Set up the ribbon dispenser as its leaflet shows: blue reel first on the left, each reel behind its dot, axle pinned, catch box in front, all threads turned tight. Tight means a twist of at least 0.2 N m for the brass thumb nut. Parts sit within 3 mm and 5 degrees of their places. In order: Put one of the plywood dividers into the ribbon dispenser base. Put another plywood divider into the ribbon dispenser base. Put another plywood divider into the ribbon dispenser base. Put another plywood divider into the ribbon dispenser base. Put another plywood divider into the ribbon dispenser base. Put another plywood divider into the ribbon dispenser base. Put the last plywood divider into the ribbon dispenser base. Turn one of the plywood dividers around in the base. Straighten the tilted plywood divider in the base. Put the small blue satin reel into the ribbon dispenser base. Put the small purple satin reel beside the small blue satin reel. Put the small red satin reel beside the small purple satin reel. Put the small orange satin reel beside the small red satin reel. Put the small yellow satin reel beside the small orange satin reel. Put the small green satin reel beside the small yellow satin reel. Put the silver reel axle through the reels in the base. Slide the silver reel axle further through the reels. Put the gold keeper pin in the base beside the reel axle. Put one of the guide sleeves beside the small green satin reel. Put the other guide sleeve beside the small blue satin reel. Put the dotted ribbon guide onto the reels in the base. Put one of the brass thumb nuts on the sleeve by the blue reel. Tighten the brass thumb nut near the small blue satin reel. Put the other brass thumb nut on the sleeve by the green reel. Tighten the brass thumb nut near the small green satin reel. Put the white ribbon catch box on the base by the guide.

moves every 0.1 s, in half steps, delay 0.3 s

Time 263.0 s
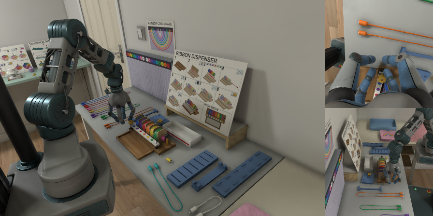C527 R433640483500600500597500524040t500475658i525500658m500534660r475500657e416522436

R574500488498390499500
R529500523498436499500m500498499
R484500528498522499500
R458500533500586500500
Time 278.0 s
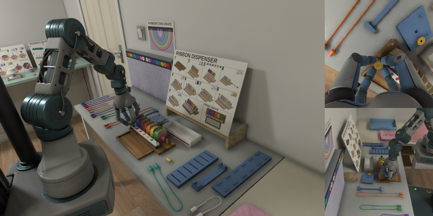C527 R447640481511599499567492426025t500477657i522500657m500522657r477500658e418523436

R498500499500490500500t500499500i496500500m500496500r502500500
Rt500503498i495500498m500496498r504500498
Rt500514493i479500489m500480489r521500489
R500500500t500525486i466500477m500467478r534500477
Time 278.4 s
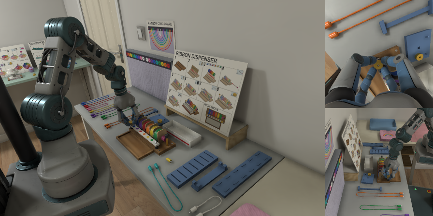C527 R447640481510599503586492450023t500479658i521500658m500521658r478500658e418523435

R500500500500506500500t500528483i460500470m500461471r540500471
R500500500500520500500m500462472
R500500500499536502500i462500472m500463473
R500502500499542502500m500469477
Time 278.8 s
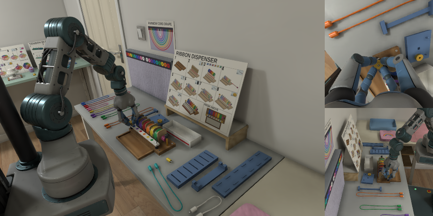C527 R447640481511599503585492448019t500480657i518500657m500518656r480500657e418523435

R502508501500544500500t500519488i469500476r530500477
R502508501500542500500
R503508499500536500500
R503508499500520500500
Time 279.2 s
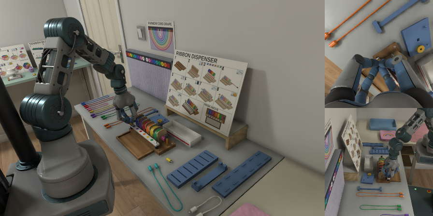C527 R447639481510599500568492427006t500487653i512500654m500512654r487500653e417524436

hold
hold
R503508499500502500500t500518489i470500477m500471478r530500478
Rt500510494i481500487m500481487r519500488
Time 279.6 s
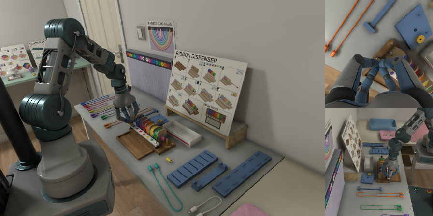C527 R447639481510599498556493418006t500487653i512500654m500512654r487500653e417524436

Rt500497501i500500499m500500499r501500499
Rt500490504i511500503m500511503r490500504
Rt500488505i513500504m500513504r488500505
Rt500486506i515500505m500514505r486500506
R501508498500494500500t500487505i509500503m500508503r485500505
R501508498501470498500t500496501i502500501m500502501r483500506
R499508497499448497500t500502499m500499499r482500506
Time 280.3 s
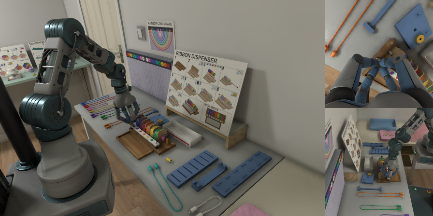C527 R447639481510600498556493417022t500480656i521500656m500521656r485500654e417524436

R500508496498440499500r481500507
R503506499500446500500t500508499i493500500m500494500r493500503
R501500498500468500500i493500499m500495500r503500499
R500498500500488500500t500506500i493500499r506500498
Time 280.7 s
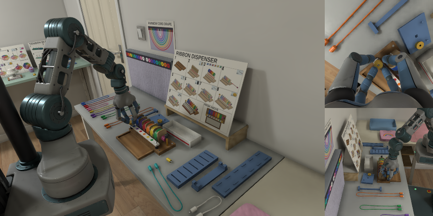C527 R447640481511599500574492434032t500474658i525500658m500525658r473500658e418523436

Rt500500499m500495500r505500498
R501500498t500508496i488500494m500489495r514500494
Rt500518490i474500485m500474485r528500486
Rt500528483i461500472m500463473r539500475
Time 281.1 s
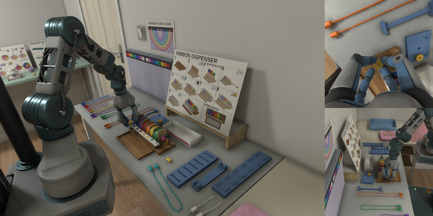C527 R447640482510599503586493450023t500479658i520500658m500521658r472500658e418523435

Ri462500472m500462472
R499500497500506500500t500526484i464500474m500465475r532500479
R501504498500522500500i470500477r531500478
R501508498499536502500i469500476m500470477
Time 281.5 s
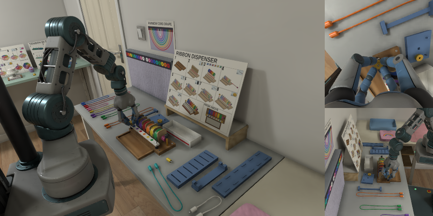C527 R447640481510599503586493450018t500481657i517500657m500518656r480500655e418522435

R501508498500542500500
R501508498500544500500
R501508498500542500500
R501508498497536501500
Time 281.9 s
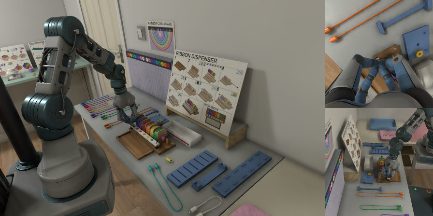C527 R447639482510599502576493436006t500487653i511500654m500512654r486500653e418523435

R501508498497522501500
hold
hold
R501508498500502500500
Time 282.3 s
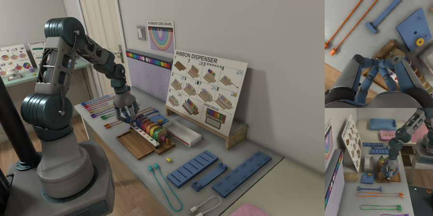C527 R447639482510599498557493418006t500487653i511500654m500512654r486500653e418524437

Rt500516491i474500481m500474482r524500484
Rt500504498i491500494m500490494r509500496
Rt500492503i508500502m500507502r494500503
Rt500489504i513500504m500512504r490500505
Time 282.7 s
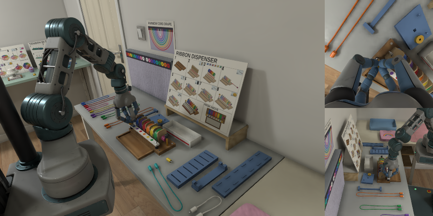C527 R447639482510599499556493418007t500487654i512500654m500512654r486500653e418524436

Rt500487504i515500504m500514504r488500505
Rt500486505i510500503m500513504r487500506
Rt500491503i503500501m500504501r485500506
Rt500500501r484500507
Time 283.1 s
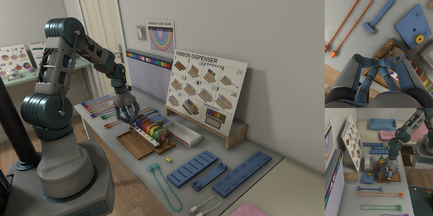C527 R447639482510599498556493417022t500480656i521500657m500521657r485500654e418524436

R499510497500482500500t500503499m500498499r482500507e494506498
R497510497500458500500t500504499r480500508
R498510495499442497500r479500508
R502510496499438497500t500503500i497500500m500498500r485500507
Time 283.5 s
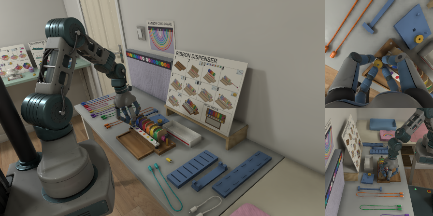C527 R447639482510600499559493420033t500474658i524500658m500525658r484500654e417524436

R502500501500454500500t500506500i494500500m500496500r508500499
Rm500496500r514500497
Rt500501499i494500499m500495500r515500496
R500500500t500500499i500500499m500495500r511500497
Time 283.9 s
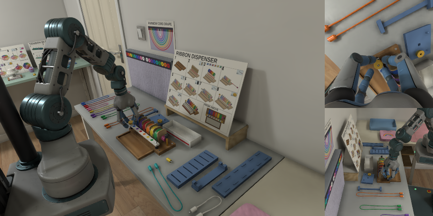C527 R447640481510599502585492448027t500477658i522500658m500523657r467500661e418523435

Ri500500499m500501500r508500499
Rt500510496i486500494m500490495r512500494
Rt500519491i471500485m500476486r525500485
Rt500522489i467500480m500471482r530500480
R502500501500512500500t500521489i467500480m500471482r531500480
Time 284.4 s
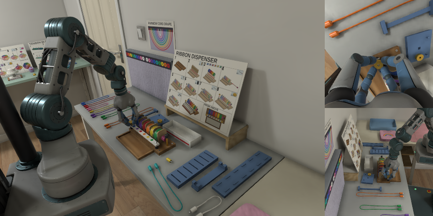C527 R447640481510599502586493450022t500479657i521500658m500520657r480500659e418523435

R502500501500530500500t500523487i464500476m500468479r534500477
R502500501500540500500t500524486i463500474m500467477r536500475
R500500500502544501500t500523487i465500476m501469479r534500476
R500502500502542501500t500525485i462500473m501467478r538500473
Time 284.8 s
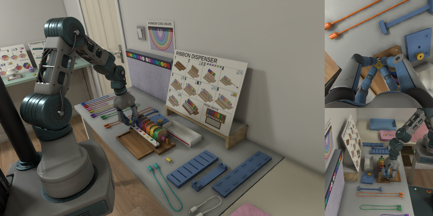C527 R447640481510599501581492442018t500481657i519500658m500518656r481500658e418523436

R502506501500540500500t500520488i467500475m500470477r538500471
R502508501498530499500r532500476
Rt500520487i467500474m500469476
hold
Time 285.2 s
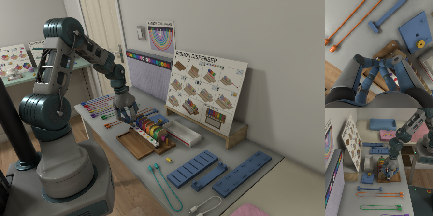C527 R446639481510599499561493421007t500487654i513500655m500513654r487500654e417524436

hold
Rt500519488i468500476m500470478r531500477
Rt500511494i479500486m500481487r520500487
Rt500497501i499500498m500499499r501500499
Rt500489503i511500502m500510503r490500503
Rt500488504i513500503m500512504r488500504
Rt500486505i514500504m500514505r486500505
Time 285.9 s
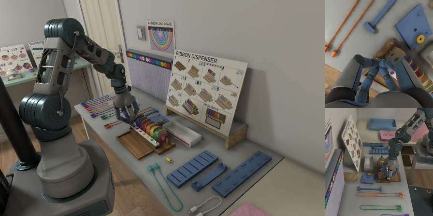C527 R447639481510599498556493418007t500487654i513500655m500513654r487500654e417524436

Rt500489504i508500502m500510503r485500505
Rt500498501i502500501m500502501r484500506
R499508497500492500500t500502499i499500499m500499499r483500506
R499508497500470500500t500504499i498500500r482500507
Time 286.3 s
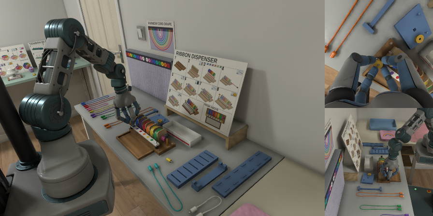C527 R447639482510599498555493417033t500473658i526500658m500525658r484500654e417524436

R498508495498448499500r480500507
R501504498500438500500i499500500m500499500r493500503
R500500500500444500500t500506500i495500500m500495500r508500499
R498500499500468500500i494500500r512500498
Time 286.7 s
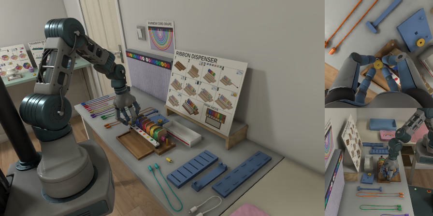C527 R447640481511599500570492429030t500475658i525500658m500524657r469500659e418524436

Rt500506500m500495500r512500498
Rt500500499i494500500m500499500r509500498
R501500498500500500500i499500499r508500499
Rt500505498i495500498m500495498r505500498
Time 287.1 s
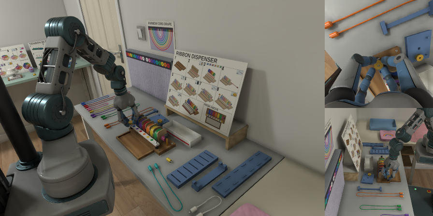C527 R447640482510599503586493450023t500480658i520500658m500522658r476500659e418523435

R501500498t500517493i479500488m500479489r520500489
Rt500523488i467500479m500468480r531500480
R503500499500506500500i468500480m500469481r530500481
R503500499500522500500t500523487i467500478m500468479r532500479
R503500499500536500500t500525485i464500475m500465476r535500475
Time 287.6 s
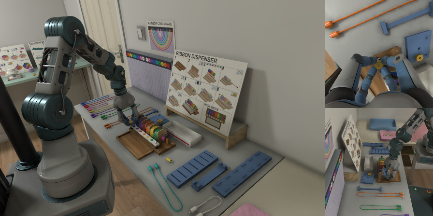C527 R447640481510599503586493450020t500481657i519500658m500520657r480500658e418523435

R503500499500544500500t500528483i461500471m500461472r539500471
R501502498499546502500
R503508499499544502500t500521487i467500475m500468476r531500477
R503510499500536500500t500521486r532500476
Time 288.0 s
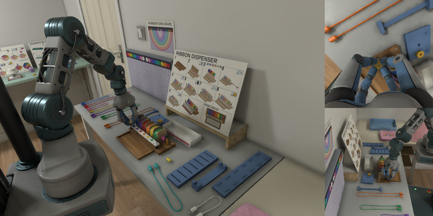C527 R446639482511599501577492436009t500485655i512500654m500513654r482500656e417523435

R503510499500522500500
hold
hold
hold
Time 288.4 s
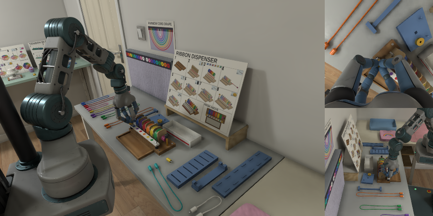C527 R447639482510599499558493419007t500488654i512500655m500513654r487500654e417524436

Rt500517489i472500480m500473481r527500481
Rt500504497i489500493m500489493r511500493
Rt500492502i507500501m500506501r494500501
Rt500489503i511500503m500511503r489500503
Rt500487504i514500504m500513504r487500504
